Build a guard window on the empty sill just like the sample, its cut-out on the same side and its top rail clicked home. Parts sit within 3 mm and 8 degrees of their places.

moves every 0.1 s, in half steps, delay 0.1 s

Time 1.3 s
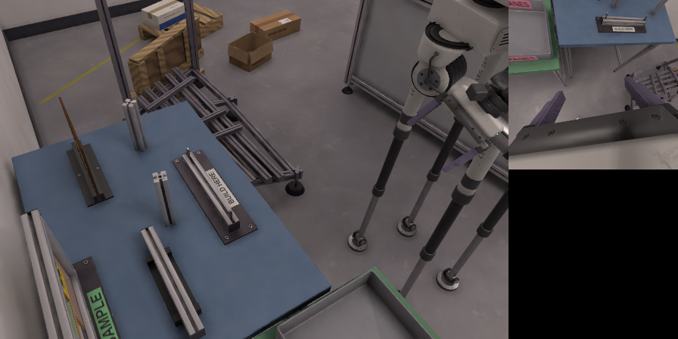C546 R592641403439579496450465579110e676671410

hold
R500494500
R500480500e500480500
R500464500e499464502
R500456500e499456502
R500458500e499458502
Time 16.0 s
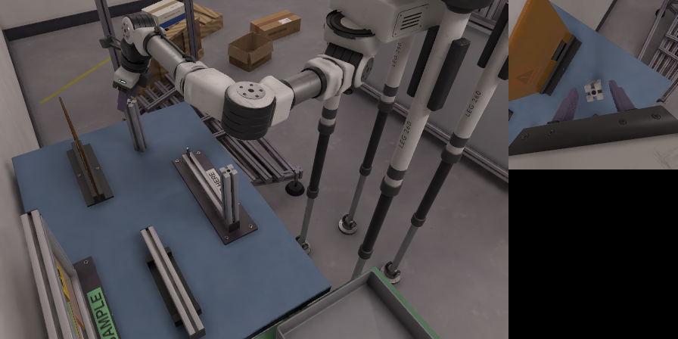C546 R413665466465593507523502597057e497615398

R500548500500500500491
R500538500
R500524500
hold
hold
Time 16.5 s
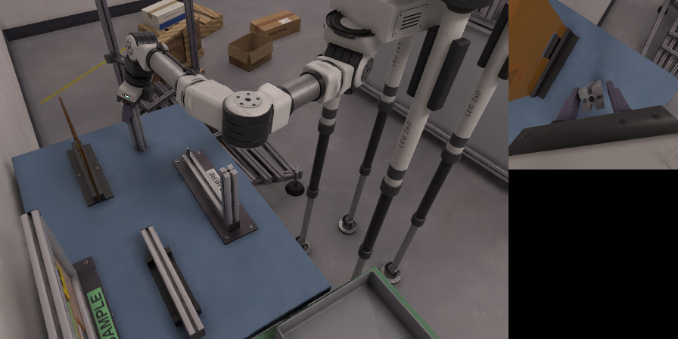C546 R413674466465593507523502597048e496619397

R500500500500500500460
R500500500500500500460
R500500500500500500466
hold
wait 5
R500480500
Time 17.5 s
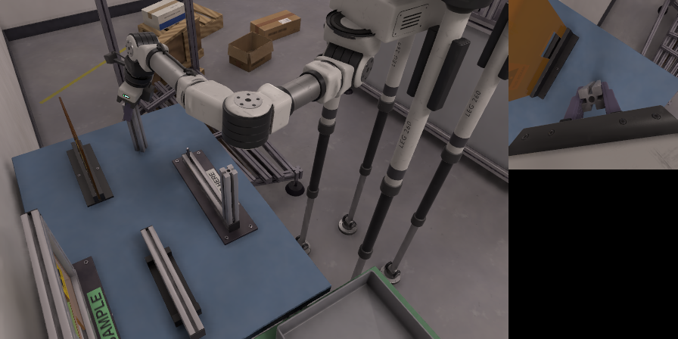C546 R413673466465593507523502597030e496619397

R501456498
R508430497500494500500e510462498
R520416489500486500500e518450495
R541422481500472500500e530448487
R561438470500458500500e541450481
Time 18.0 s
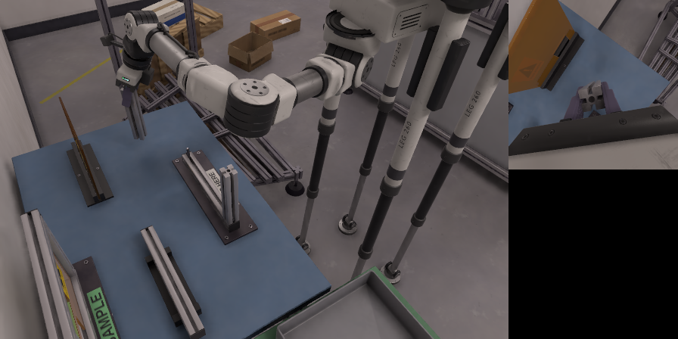C546 R416658464465593504515501599030e498612397

R576456461500450500500e550454476
R582468457500448500500e555458474
R586480457500450500500e559462475
R588490458500454500500e561472476
R588498458501456498500e561480476
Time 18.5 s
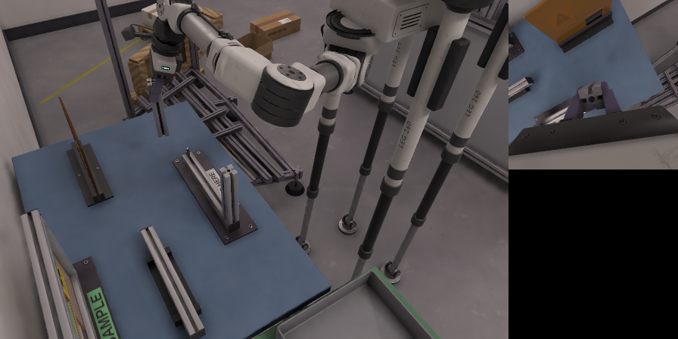C546 R438649454465593489470501595030e512600390

R580506461501462498500e555486478
R554518476500474500500
R527526488498488499500
R509520495
R501508498500498500500
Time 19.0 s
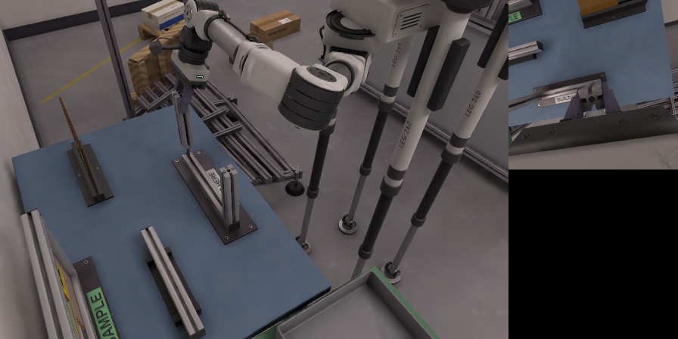C546 R452653447469593481448501586030e523597386

hold
hold
R502510501
R500522500
R500532500
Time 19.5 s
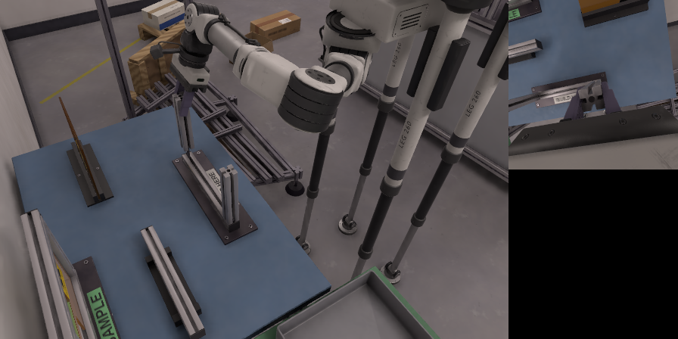C546 R452656447469593481448501585030e523599385

R500536500
R502534501
R502530501e496508500
R502516501e497502501
R500504500
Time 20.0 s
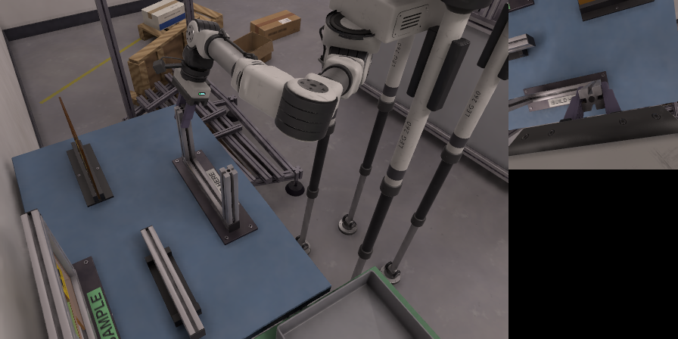C546 R452664447469593480448500585029e522602385

R500502500501500498500
hold
R500504500501500498514
hold
hold
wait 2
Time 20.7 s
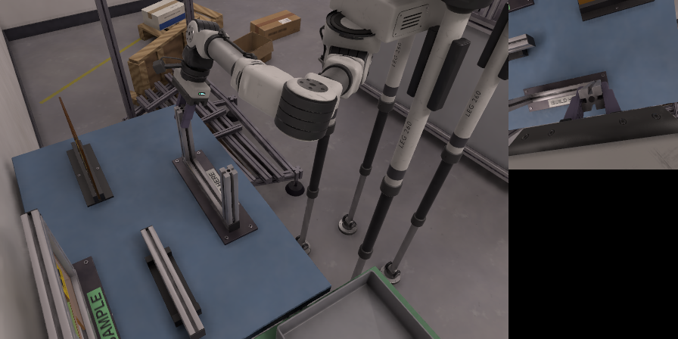C546 R452664447469593480448501585040e522603385

hold
R502496501
R500478500
R498454499
R494430499500494500500e505466509
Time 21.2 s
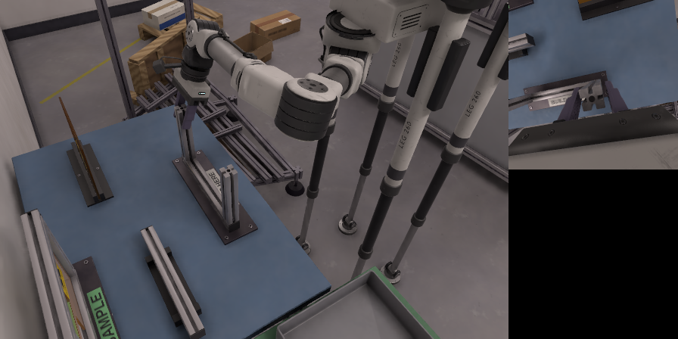C546 R452661447470593481448501585044e522601385

R487420499503486499500e499458517
R470440500506470496500e476466525
R452472499509454493500e453478532
R444492499510446491500e443488536
R444498499509446493500e445494535
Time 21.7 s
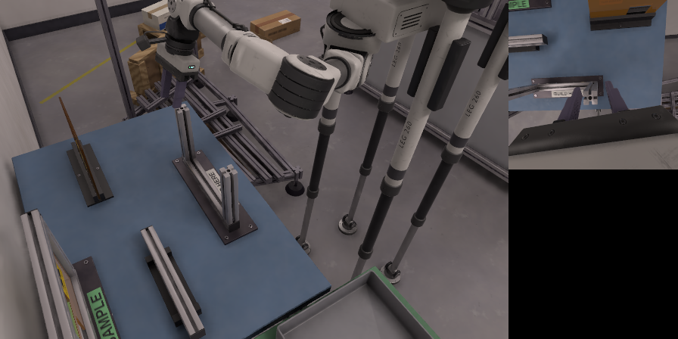C546 R446647447477595479431499572044e518594390

R444500499511446496500e451498533
R444500499512446497500e453502532
R443500501512446497500e456506531
R443500501512446498500e459508530
R443502501512446498500e461510529
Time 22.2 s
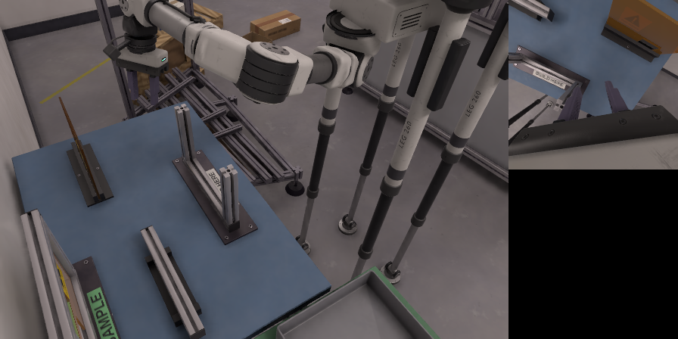C546 R431646447492598482404497528044e504594399

R440502502513446501500e461512529
R433506504512446503500e460516531
R427510503512446503503e458518536
R420516502512448503500e454524541
R417520501511452505500e452528545
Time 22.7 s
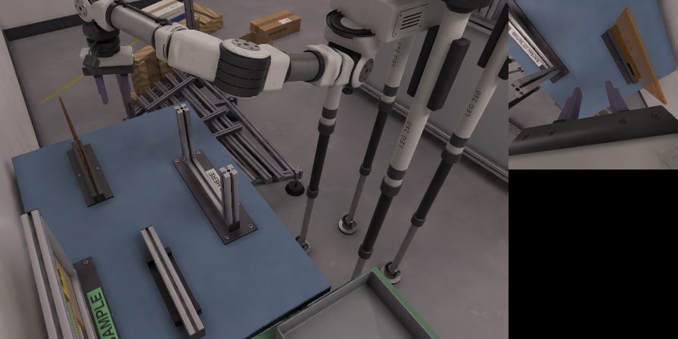C546 R413648447499600491403497476044e492598408

R430518500508464506500e464520539
R452516501505476504500
R476506500501488503500
hold
hold
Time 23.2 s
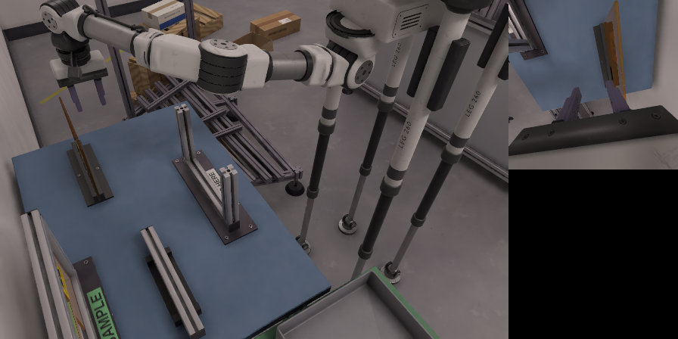C546 R398652447498600497415497448047e483603417

hold
R482506490
R462514477500500500494
R446528468
R439538465501500503485
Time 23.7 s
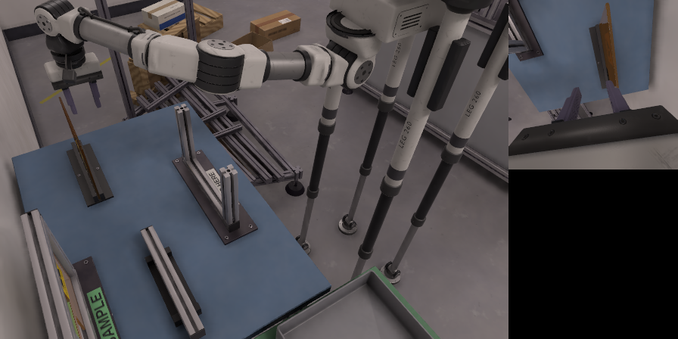C546 R393654444498600497415497448047e479606422

R457548475
R481554489499500502479
R493550497e496520498
R498540499e497510497
R500520500
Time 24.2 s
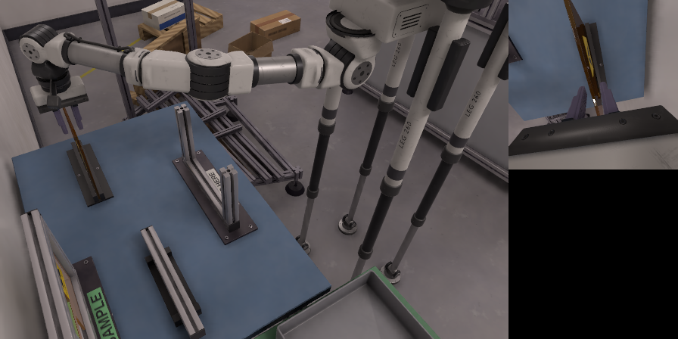C546 R385666439497600497415496448026e476613426

R500506500500500500500
hold
R500500500500500500474
hold
hold
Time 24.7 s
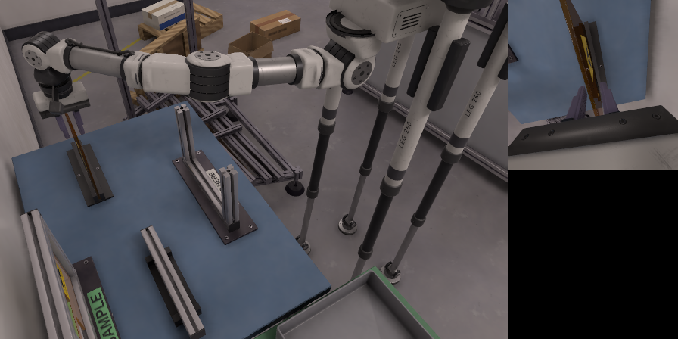C546 R385668439497600497415496448026e476614426

hold
hold
hold
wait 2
R502478501
R504452502
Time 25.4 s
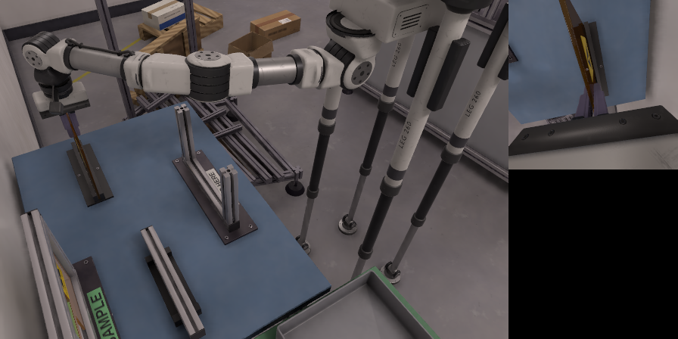C546 R385668439497600497415496448005e476613426

R509430500500494500500
R520422498500484500500
R536416492500468500500e526450474
R552414486501456498500e538444462
R559412484501448498500e541444461
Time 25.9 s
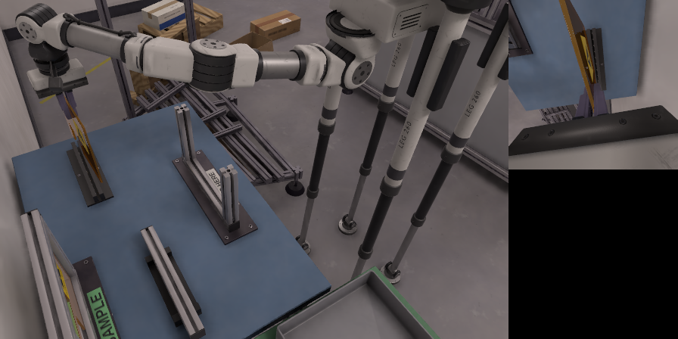C546 R390651439497600497422496437005e479605423

R558414486501446498500e545446467
R558424488501444498500e546452470
R556434487501442498500e542456474
R551444487502442501500e542460474
R549454488502442501500e541464476
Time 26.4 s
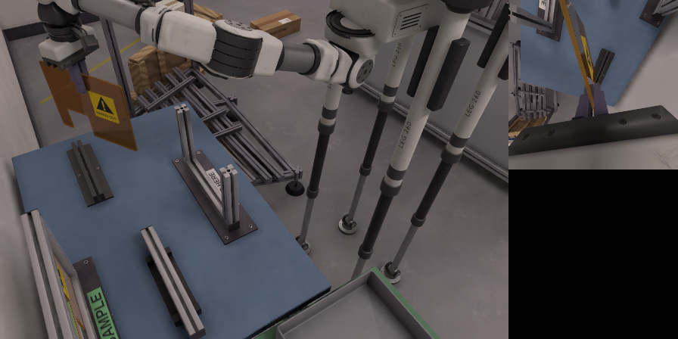C546 R405630435499600497463496407005e491591414

R546464489501442498500e535480476
R543466491501442498500e527490477
R543470491501442498500
R544468489500442500500e532490477
R543468491502442501500e530494476
